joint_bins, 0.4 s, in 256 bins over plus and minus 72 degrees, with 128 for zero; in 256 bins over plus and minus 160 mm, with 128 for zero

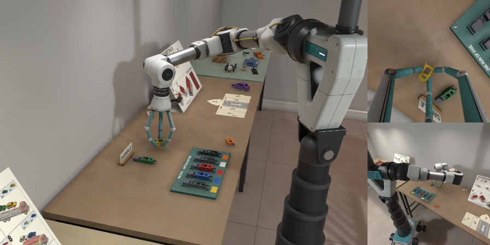R joints 41 73 -54 100 -107 79 124, 445 -398 36, 3 -1 -100, 17 99 -1, 28, tips 0 -24 199, 15 10 200, -15 10 200. Torso joints 387. Base. Camera 641 972 746, -19 -89 -41, -98 19 3

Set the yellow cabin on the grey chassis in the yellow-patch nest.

129 133 127 161 109 125 105 19 128 128 128 128 128 128 128 128 128 128 128 128 128
